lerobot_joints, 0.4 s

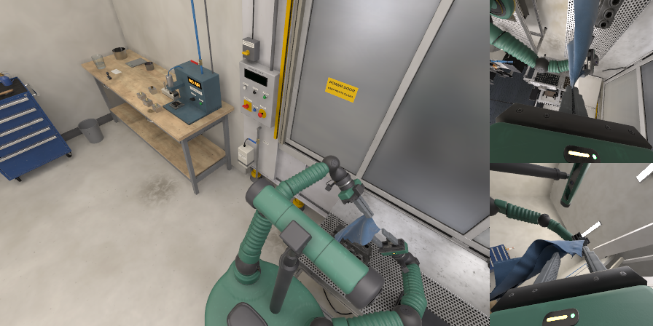R joints 45 78 62 67 59 110 169, 510 -164 450, -33 70 63, 26 -58 77, 54. L joints 14 22 38 60 39 82 111, 486 -97 560, 0 -83 -56, 100 -1 0, 2. Torso joints 628. Base. Camera -260 -112 1442, 50 48 -72, 69 -72 -1
{"right_j1.pos": 44.8, "right_j2.pos": 77.5, "right_j3.pos": 62.1, "right_j4.pos": 67.3, "right_j5.pos": 59.0, "right_j6.pos": 110.1, "right_j7.pos": 169.5, "right_grip.pos": 49, "left_j1.pos": 13.8, "left_j2.pos": 21.6, "left_j3.pos": 37.8, "left_j4.pos": 59.7, "left_j5.pos": 39.3, "left_j6.pos": 81.9, "left_j7.pos": 110.8, "left_grip.pos": 2, "t1.pos": 628.4, "forward.pos": 0.0, "left.pos": 0.0, "turn_left.pos": 0.0}

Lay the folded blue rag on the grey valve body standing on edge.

{"right_j1.pos": 45.4, "right_j2.pos": 75.8, "right_j3.pos": 62.7, "right_j4.pos": 70.5, "right_j5.pos": 59.7, "right_j6.pos": 108.3, "right_j7.pos": 168.4, "right_grip.pos": 49, "left_j1.pos": 13.8, "left_j2.pos": 21.6, "left_j3.pos": 37.7, "left_j4.pos": 59.7, "left_j5.pos": 39.3, "left_j6.pos": 81.9, "left_j7.pos": 110.9, "left_grip.pos": 0, "t1.pos": 628.3, "forward.pos": -0.1, "left.pos": 0.1, "turn_left.pos": 0.0}
